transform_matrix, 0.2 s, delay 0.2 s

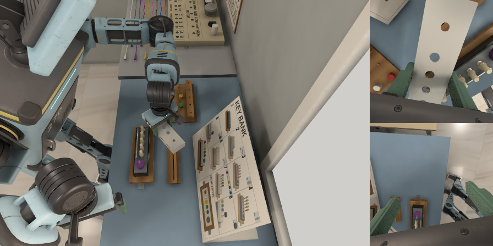R 394 -331 305, 0 -1 -100, -87 -50 0, 110. L 449 52 126, 0 0 -100, -65 -76 0, 55. Base. Camera 609 -436 920, -9 55 -83, 98 19 2
right matrix: 0.502 -0.865 0.004 0.394 -0.865 -0.502 -0.008 -0.331 0.009 0.001 -1.000 0.305; gripper: 0.110
left matrix: 0.761 -0.649 0.002 0.449 -0.649 -0.761 -0.003 0.052 0.003 0.001 -1.000 0.126; gripper: 0.055
base: 0.000 0.000 0.000

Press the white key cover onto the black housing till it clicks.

left matrix: 0.530 -0.848 0.001 0.435 -0.848 -0.530 -0.003 0.027 0.003 0.001 -1.000 0.124; gripper: 0.045
